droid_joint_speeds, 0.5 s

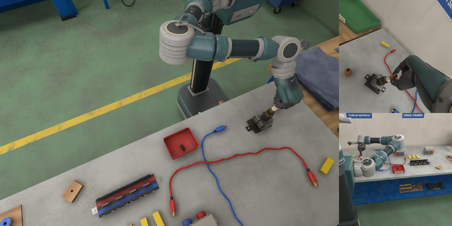R joints 105 49 -103 120 -117 68 -111, 527 -95 1011, 0 -1 -100, 99 15 0, 2, tips 14 34 125, 16 57 124, 7 45 63, -10 43 56, -22 42 51. Torso joints 681. Base. Camera 669 -594 1608, -43 16 -89, 42 91 -3

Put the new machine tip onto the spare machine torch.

[0.01, -0.61, -0.02, -0.34, 0.31, 1.16, 1.86, 1.00, 0.002, 0.002, -0.001, 0.000, 0.000, 0.000, 0.000, 0.000, 0.000, 0.000, 0.000, 0.000, 0.000, 0.000, 0.000, 0.002, 0.000, 0.000, 0.000]
